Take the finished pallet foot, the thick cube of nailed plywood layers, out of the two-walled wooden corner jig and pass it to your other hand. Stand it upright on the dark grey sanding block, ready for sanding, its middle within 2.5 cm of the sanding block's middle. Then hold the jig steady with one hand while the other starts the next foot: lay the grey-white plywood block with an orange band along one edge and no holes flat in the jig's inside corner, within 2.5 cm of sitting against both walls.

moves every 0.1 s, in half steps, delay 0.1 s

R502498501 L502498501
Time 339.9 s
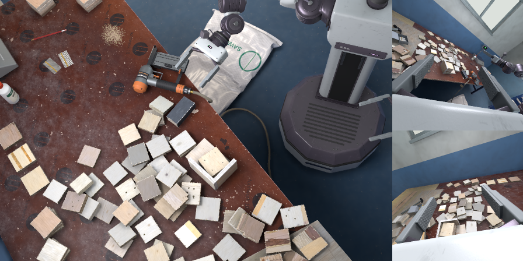C567 R456866451435520427425501567104e493848567 L597863403403515479475462589104e726871420

R502504501 L502504501
R502516501e498518499 L503518502e500520500
R503534502e500536500 L503536502e500536500
R503550502e500552500 L503552502e500552500
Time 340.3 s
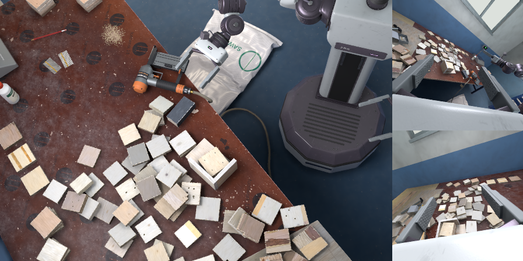C567 R456868451435520427425501567104e493849567 L597865403403515479475462589104e726872420

R500558503e500556500 L502558501e502556501
R500554503e500556500 L502554501e500554500
R500550503e500552500 L502552501e500552500
R503542502e498548499 L502542501e498550496
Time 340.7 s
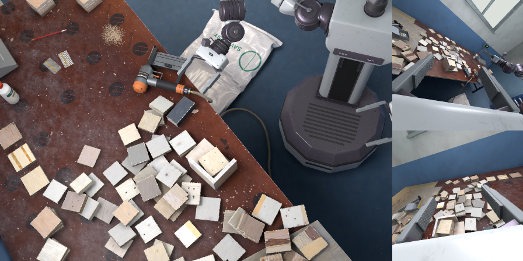C567 R456879451435520427425501567104e493859567 L597876403403515479475462589104e727882420

R502532501e498540496 L502532501e498540496
hold
hold
hold
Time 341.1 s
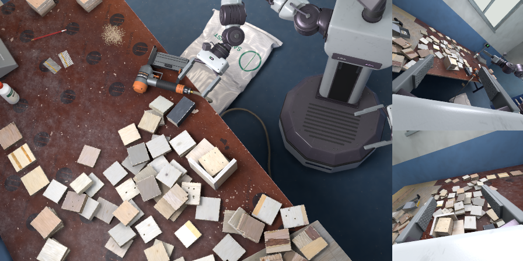C567 R455884451435520427425501566104e493867567 L597882403403515479475462589104e726890420

hold
hold
R509512491504498498460 L491508506496504499500
R514526480506498495460 L476516510492510497500
R522550459514496490460 L454532516488520496500
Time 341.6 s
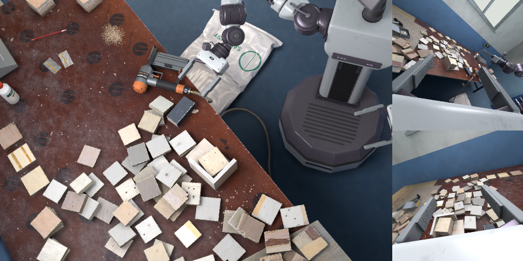C567 R456885450435521427425501566103e492867566 L597882403403515480476463590104e726890419

R528568444519494487460 L436544521482526494500
R536584432524492483460 L421556527477532494500
R540590430527492480462 L415560530477532491500
R542588434525492479500 L414562534479532492500
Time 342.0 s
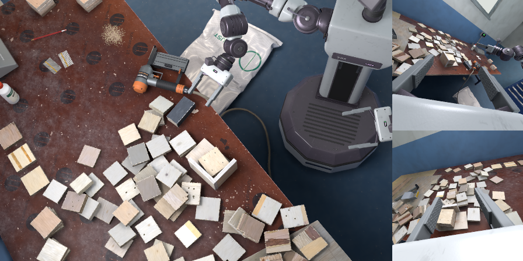C567 R461897440440534427423499563069e483869551 L585890407402517494489474596104e715897411

R542584439524494480500e462590354 L416562538479528492500
R537572448522496484500e477550380 L427554536483522493500
R533552457518496488500e491510410 L443542531487516493500
R529542467517498490500 L454532526491512496500
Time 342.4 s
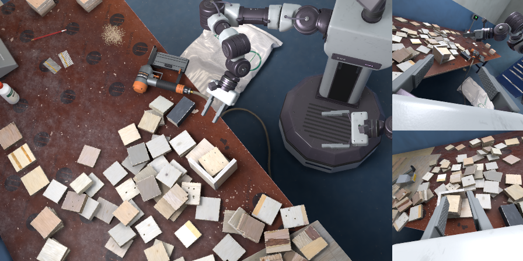C567 R468914427450553432420500560040e475884526 L568902413403523510507488599104e697905403

R529542469515498489500e497482439 L457532526491510496500
R538554458520498485500 L445542532489510495500
R549566449524500480500 L428552542489512492500
R560570447529502477500e514456384 L417560551490510490500e399522487
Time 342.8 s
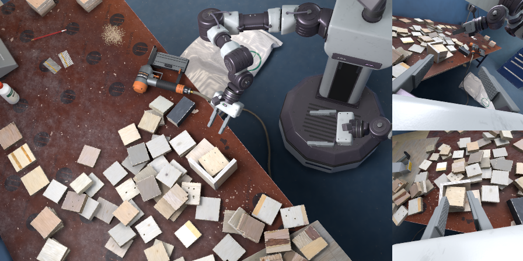C567 R474923420456565438419500558040e474881513 L558909418405527516515494599104e685908400

R567560455530506475500e524438384 L413560553491504491500e394522493
R571540470529512477500e533428388 L415558560493500493500
R573528484528518478500e541430394 L419554565496496492500
R561534487524518483500e542448407 L418554567496492492500
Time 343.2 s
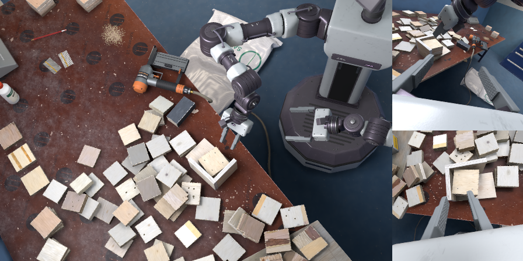C567 R486936410466582454421502562040e478871491 L541922428408534518519499598104e665913398

R545554485520516485500e538470424 L418554567499490492500
R522562486513510489500e526488450 L420554563499490492500
R505552489e515496472 L422552560499490492500
R498528496 L437540551499492494500
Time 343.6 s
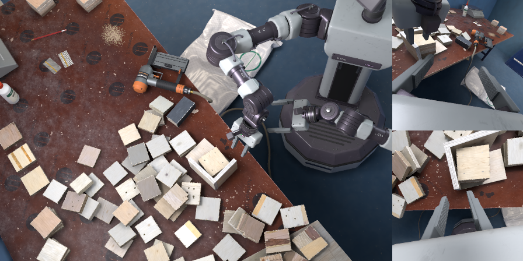C567 R495945407470590469428500570040e485863476 L524932441409539513514499599104e644920403

R500510500 L456528537498494496500
L478516521498496499500
hold
hold
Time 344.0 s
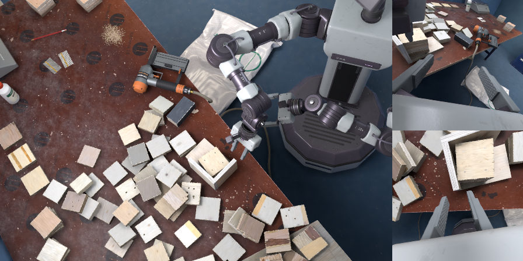C567 R494949407471591470429500570040e486864475 L514939449410542509510500599104e632924409

hold
hold
hold
hold
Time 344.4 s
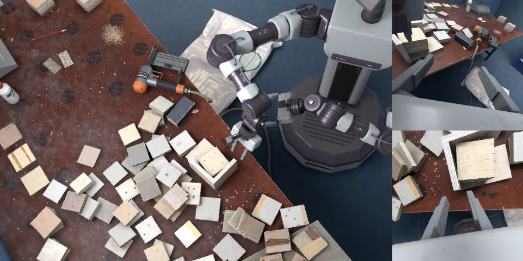C567 R494949407471591469429500570040e486864475 L514939449410542509510500600104e632924410

R503496502 L503496502
R505496503 L505496503
hold
hold
hold
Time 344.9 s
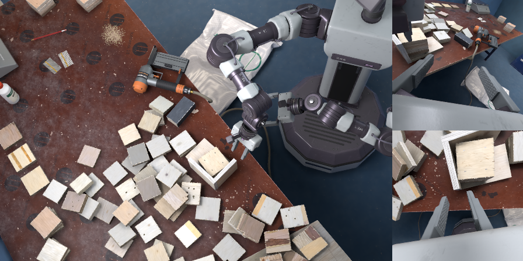C567 R495949407471591469429500570040e486863475 L514939449410542509510500600104e632924410

R500506497
R497518493
R493534490
R489542487
R488546486
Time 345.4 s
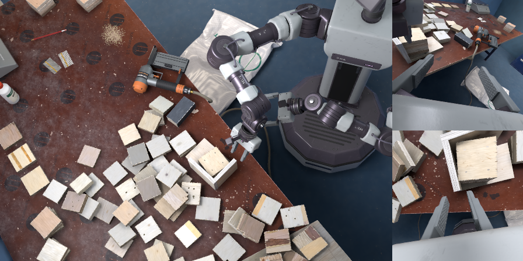C567 R494952406471591470429500570040e486866474 L514939449410542509510500600104e632924410

R489544487
R491536489
R493526493
R497514498
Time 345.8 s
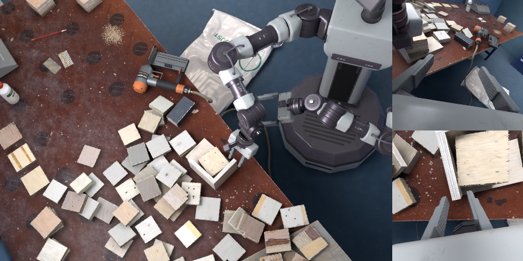C567 R491961403471591470429500570040e486871472 L514939449410542509510500600104e632924410

hold
hold
hold
R504498501500500500460
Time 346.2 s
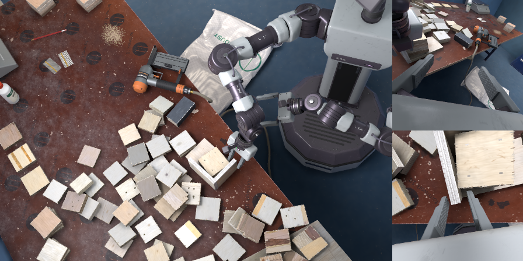C567 R490963402471591470429500570040e486872472 L514939449410542509510500600104e632924410

hold
hold
hold
hold
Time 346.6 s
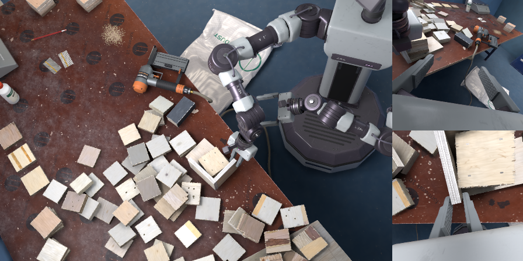C567 R490963402471591470429500570019e486872472 L514939449410542509510500600104e632924410

hold
hold
hold
R503498500500502500500
R505498496500506500500
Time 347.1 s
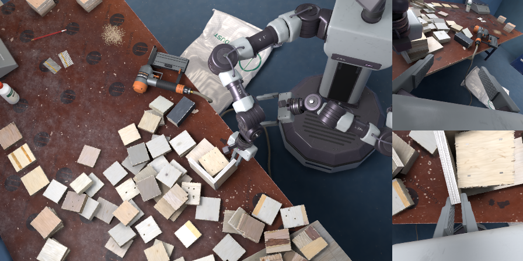C567 R490963402471591470429500570015e486872472 L514939449410542509510500600104e632924410

R510498493500512500500
R513498489500518500500 L503498500
R514500488500522500500
R515500486500522500500
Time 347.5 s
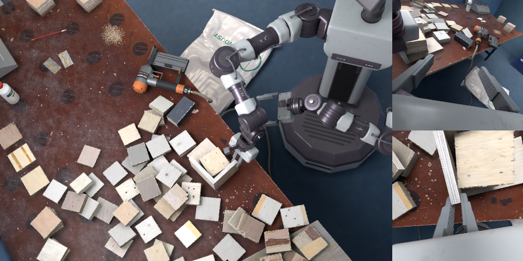C567 R492963401469591472434500575015e488872468 L514939449410542509510500600104e632924410

R517500487500522500500e529496459
R517502487500522500500
R515502489500524500500
R515502489500524500500 L502498501
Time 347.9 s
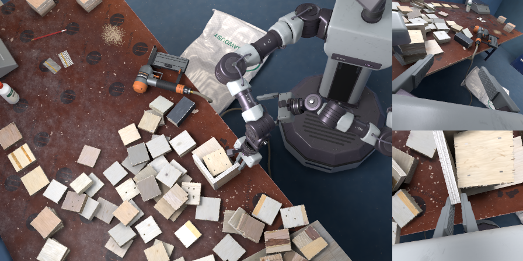C567 R494963398465590476445500584016e493872461 L514939449410542509510500600104e632924410

R515502489501520498500e532498462
R514502490501518498500e531492468
R511502495500512500500e526490474
Re516496484
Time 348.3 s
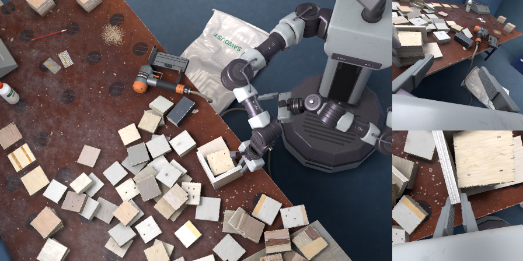C567 R496963396462591481457500590016e499871454 L514939449410542509510500600104e632924410

hold
hold
R502502501501500498519
hold
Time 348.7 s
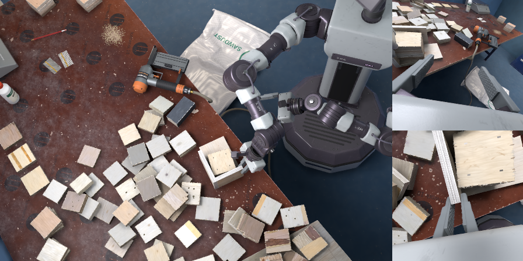C567 R497964395461590482459500591015e500870453 L514939449410542509510500600104e632924410

hold
hold
hold
hold
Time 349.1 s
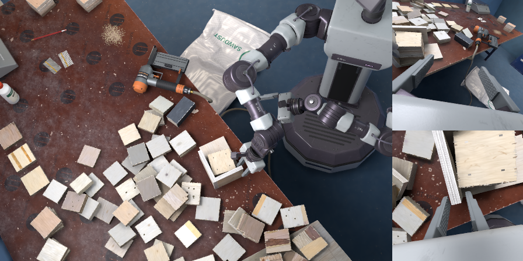C567 R497964395462591483459500591034e500870453 L514939449410542509510500600104e632924410

R503494502
R508482506
R516464509e506476499
R524438515499496502500e509446504
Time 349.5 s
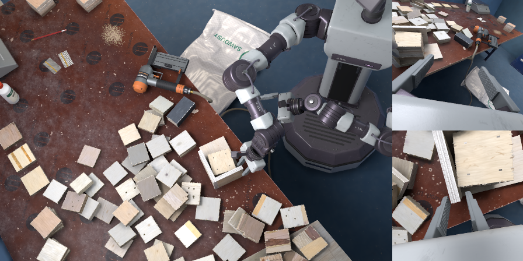C567 R497962396462591483459500591034e500869453 L514939449410542509510500600104e632924410

R528422520500490500500e497448518
R517428524500478500500
R499450526500466500500
R489468526502460501500
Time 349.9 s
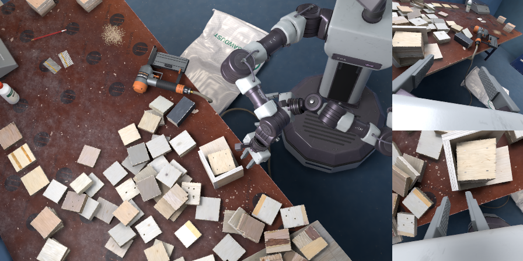C567 R501949399463591479450500587034e499860457 L515939449410542509510500600104e632924410

R488472523500458500500
R491472523500458500500
R491472523500458500500
R492472521500458500500
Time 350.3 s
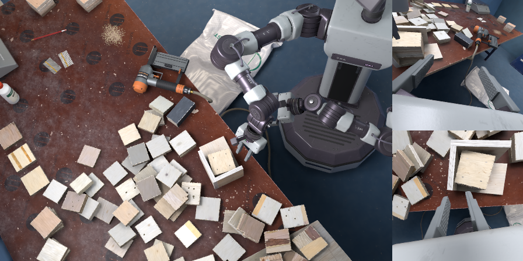C567 R498944404471591469428500569034e490858470 L514939449410542509510500600104e632924410

R491472523500458500500
R491472523500458500500
R491474523500458500500
R494474523500458500500
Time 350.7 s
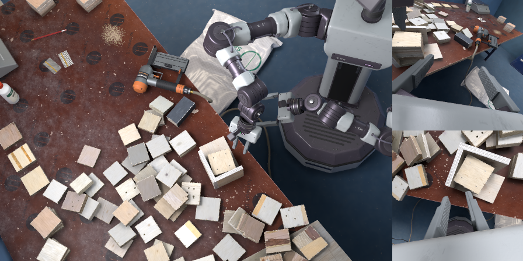C567 R496939408480591462411500546034e483858483 L514939449410542509510500600104e632924410

R494474523500458500500e481502560
R494472523500458500500
R493474524500458500500 L501498498
R494474525500458500500 L491498489
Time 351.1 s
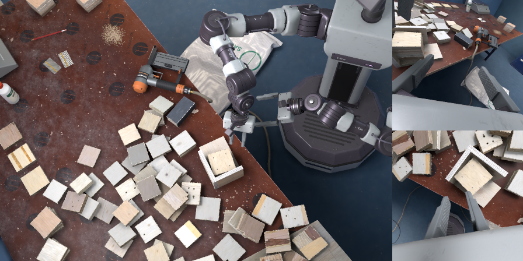C567 R494934412492591458402500520034e479859496 L514939449410542509510500600104e632924410

R494474525500458500500 L479496475
R494474525500458500500 L459494451
R493474524500458500500 L443492432
R491474526500458500500 L430490415
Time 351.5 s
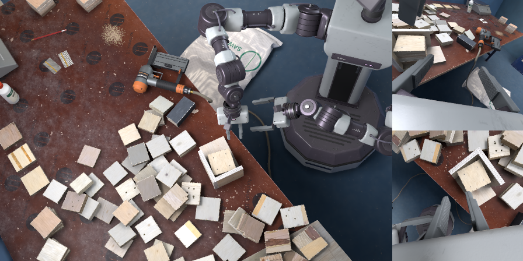C567 R493930417504590458400500491034e477861505 L508939442410542509510500599104e630922409

R493474527500458500500 L425490412
R493472530500456500500 L421496411
R493472530500458500500e503488510 L422504417500498500500
R491472530502458501500e504480508 L425524434
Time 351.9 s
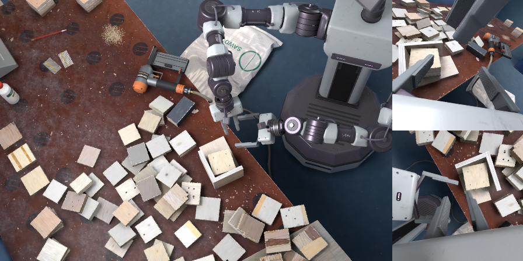C567 R491925422516590460407501463034e477862510 L493938425410542509510500599104e622915410

R491470530500458503500 L431544455
R491470530499460502500 L449550478
R493472530500464500500 L470542493
R495478524500470500500 L489524502
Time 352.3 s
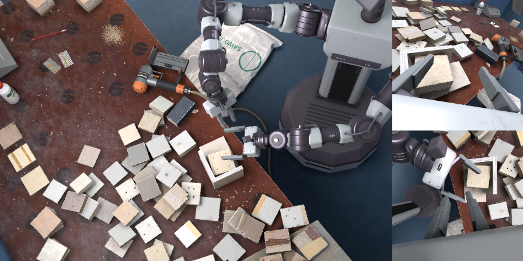C567 R488919428526590466420500439034e477859512 L481946417410542509510500600104e609911417

R498484516500478500500
R500492510
hold
hold
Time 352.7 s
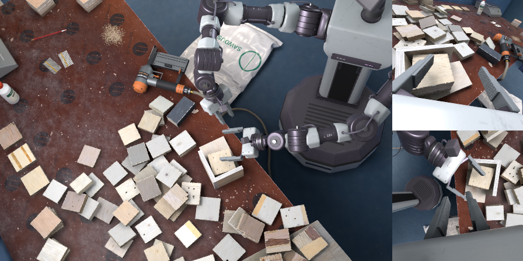C567 R487917430530590469429500430034e478857512 L480948417410542508509500600104e607912419

hold
hold
R504498501502500501540 L500512500500496500500
R503498502502500501540 L496528499500494500500
R502498501500500500540 L496536499500494500500
